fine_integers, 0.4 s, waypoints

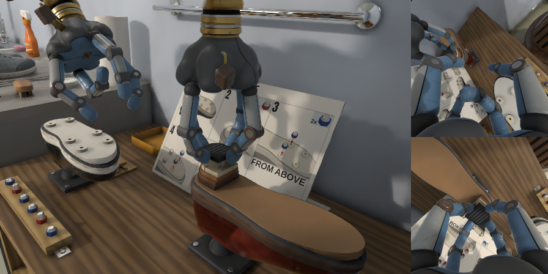R 674 -229 209, 1 0 -100, 9 100 0, 45, tips 0 -32 178, 31 0 178, 1 33 178, -32 0 178. L 613 -27 252, -6 -67 -74, -100 9 0, 65, tips 0 42 179, 60 0 179, 0 -43 179, 26 0 114. Camera 284 -515 434, 72 58 -39, 63 -77 2
67421,-22861,20924,1360,31299,-64,4479,0,-3188,17828,3100,30,17789,74,3251,17848,-3154,-2,17837,61281,-2683,25237,17039,-18603,6541,6486,0,4187,17893,5955,0,17881,0,-4259,17870,2596,1,11392

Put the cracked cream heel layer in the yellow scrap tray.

66292,-26553,25963,1284,29798,-854,2999,0,-303,16196,-797,3,15286,-123,-848,15249,868,2,15226,62160,-5660,24822,17044,-18602,6540,6586,0,4186,17896,5972,0,17876,1,-4302,17942,2604,1,11358
